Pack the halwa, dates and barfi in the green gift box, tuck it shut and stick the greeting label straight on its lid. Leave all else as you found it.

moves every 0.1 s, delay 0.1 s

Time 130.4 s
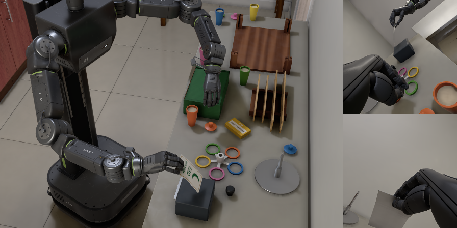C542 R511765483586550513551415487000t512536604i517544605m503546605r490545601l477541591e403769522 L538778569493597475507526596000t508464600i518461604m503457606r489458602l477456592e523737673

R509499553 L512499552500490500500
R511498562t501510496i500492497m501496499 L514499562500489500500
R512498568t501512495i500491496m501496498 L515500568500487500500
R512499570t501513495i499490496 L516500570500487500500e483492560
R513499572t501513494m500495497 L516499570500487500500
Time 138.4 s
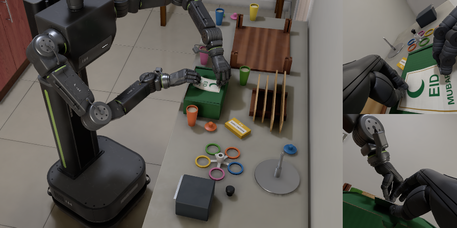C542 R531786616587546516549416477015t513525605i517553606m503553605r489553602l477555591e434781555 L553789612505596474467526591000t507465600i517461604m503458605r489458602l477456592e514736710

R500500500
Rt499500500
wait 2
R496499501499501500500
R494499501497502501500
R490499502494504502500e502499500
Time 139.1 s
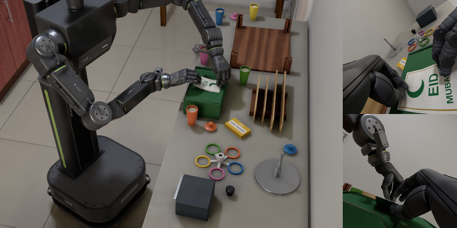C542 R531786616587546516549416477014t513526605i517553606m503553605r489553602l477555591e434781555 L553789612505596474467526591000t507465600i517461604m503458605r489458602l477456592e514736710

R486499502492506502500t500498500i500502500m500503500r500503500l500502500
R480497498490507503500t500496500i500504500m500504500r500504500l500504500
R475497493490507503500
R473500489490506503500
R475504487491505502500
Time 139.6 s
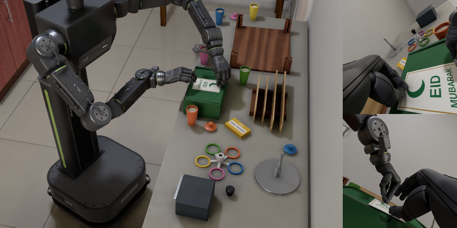C542 R525785615587550505550415483021t512523605i517556605m503556605r489556602l477558591e433782554 L553789612505596474467526591000t507465600i517461604m503458605r489458602l477456592e514737710

R485511489494504502500e484512498
R495516492e487512503 Le501497499
R503514495 L494503501
R506510496 L488503502
L479503504t500499500
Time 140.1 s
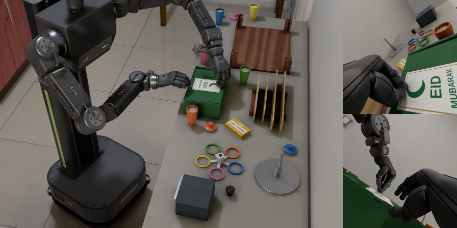C542 R520789611585552496551415487022t512522605i517557606m503557605r489557602l477559591e428785553 L553789612505596474467526591000t507465600i517461604m503458606r489458602l477456592e514736710

L472503507
L466503508m500501499
L463503509500500501500m500502499
L462503509
L462502509
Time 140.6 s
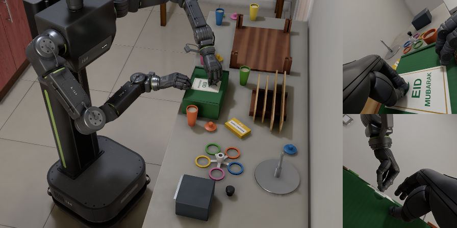C542 R521790611585552496551415487022t513522605i517557606m503557605r489557602l477559591e428785553 L543789614505596474467526591000t507464600i517461604m502457606r489458602l477456592e511735715

R498499500 L465499508t500499500
R496497500t500498500i500502500m500502500r500503500l500502500 L471494509
R491492498t500492500i500508500m500508500r500508500l500508500 L482485512t499503501i501496501m500499500r500497500l500496500
R485486494t500490500i500509500m500509501r500509500 L493476517t499510502i501489502m500492500r500492500l499493500
R482478486t500493500i500506500m500506500l500506500 L503472526t499515502i501485501m500489500r500491500l500488500
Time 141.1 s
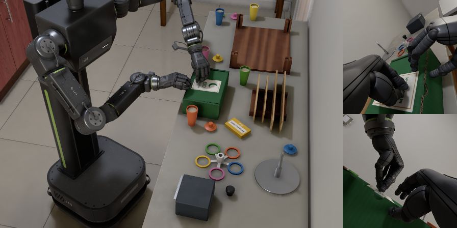C542 R520790611585552496551415487027t513519605i517559606m503559605r489560602l477562592e427785553 L532788618504597474466526591000t507465600i517461605m502457606r489457602l477456592e506735721

R481473479t500497500 L511471533t501512502i500486501m501490500r500491500
R481469474e489487472 L516472538t502506501i500490499r500493500l500493500
R481467472e488484470 L518472541t503502501i500495499l500497500
R481467471e488482470 L519473542t503500501
R482468472 L517474540
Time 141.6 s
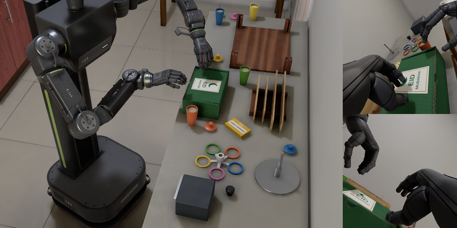C542 R513780603585552496551415487040t513513605i518565606m503565605r489566602l477567592e423782543 L536777631504597474466526591021t508479603i518445606m503445606r489445602l477443592e497731731

R485473476 L514478534
R488479482 L510483525t501499500
R492487489 L506490515t501499500
L503494507
Lt501499500
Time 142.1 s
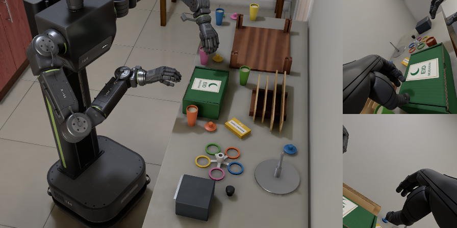C542 R508770594585552496551415487040t513513605i518565606m503565605r489566602l477567592e418777535 L541769643504596474466526591021t511478604i518444605m503445606r489444602l477443592e490729736

hold
Lt502499501
hold
hold
hold
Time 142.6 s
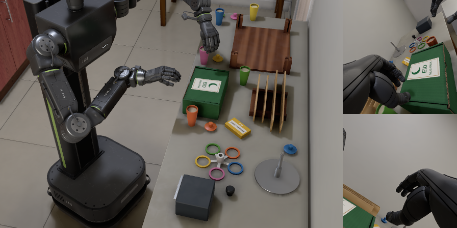C542 R508769594585552496551415487040t513513605i518565606m503565605r489566602l477567592e418776534 L542769644504597474466526591019t512477604i518444605m503445606r489444602l477443592e490729737

hold
hold
hold
hold
hold
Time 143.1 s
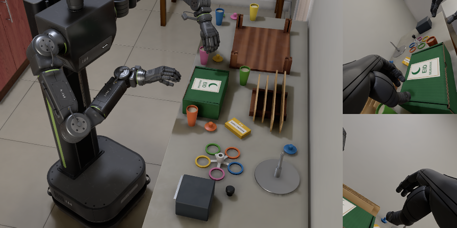C542 R508769594585552496551415487040t513513605i518565606m503565605r489566602l477567592e418776534 L542769644504597474466526591019t513477605i518444605m503445606r489444602l477443592e490729737

done
